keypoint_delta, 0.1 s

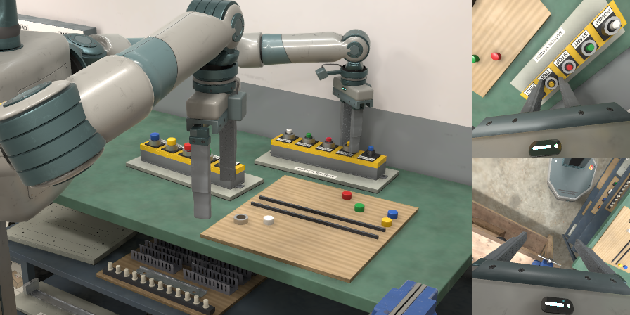R -33 509 1100, 0 100 0, 25 0 97, 128. L 288 741 1883, 0 100 0, -35 0 94, 39. Base. Camera 820, 0 38 92, 100 0 0

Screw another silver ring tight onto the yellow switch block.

R500500500500500500500500500 L500500501471500477527500521 B500500500
